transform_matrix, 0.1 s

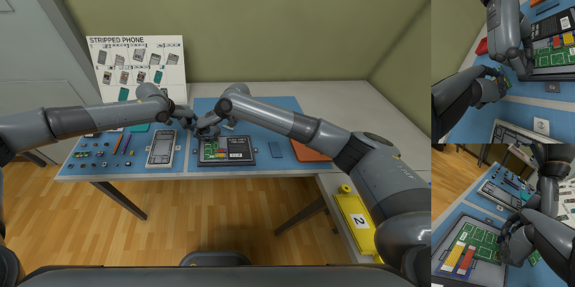R 551 30 827, -9 -3 -100, 16 99 -4, 2, tips 17 33 108, 25 59 109, 6 45 64, -14 42 57. L 601 118 827, -4 5 -100, -64 77 6, 0, tips 35 -77 95, 29 -110 121, 6 -40 65, -13 -38 59. Base. Head 0 52. Camera 125 0 1337, 62 0 -78, -1 -100 0
right matrix: -0.982 0.163 -0.094 0.551 0.166 0.986 -0.026 0.030 0.088 -0.041 -0.995 0.827; gripper: 0.002; thumb: 0.017 0.033 0.108; index: 0.025 0.059 0.109; middle: 0.006 0.045 0.064; ring: -0.014 0.042 0.057
left matrix: -0.771 -0.635 -0.043 0.601 -0.637 0.770 0.047 0.118 0.003 0.063 -0.998 0.827; gripper: 0.000; thumb: 0.035 -0.077 0.095; index: 0.029 -0.110 0.121; middle: 0.006 -0.040 0.065; ring: -0.013 -0.038 0.059
base: 0.000 0.000 0.000
head: -0.005 0.900

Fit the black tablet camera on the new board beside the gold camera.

right matrix: -0.985 0.164 -0.059 0.551 0.165 0.986 -0.018 0.031 0.055 -0.027 -0.998 0.825; gripper: 0.000; thumb: 0.019 0.041 0.105; index: 0.025 0.052 0.105; ring: -0.013 0.042 0.057
left matrix: -0.771 -0.635 -0.043 0.602 -0.637 0.770 0.047 0.118 0.003 0.063 -0.998 0.827; thumb: 0.036 -0.077 0.095; index: 0.030 -0.110 0.121; ring: -0.013 -0.038 0.060
base: 0.000 0.000 0.001
head: -0.006 0.897
